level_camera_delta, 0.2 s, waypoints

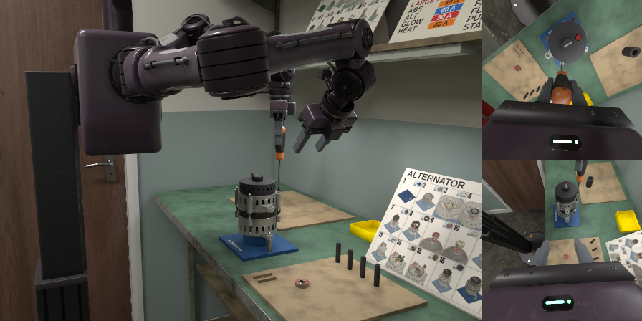R 157 127 927, -28 71 65, 91 0 41, 50. L 118 150 1220, 0 100 0, 21 0 98, 33. Base. Camera 494, 0 17 99, 100 0 0

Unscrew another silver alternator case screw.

R501500500500500500500 L500504500500466500490 B500500500
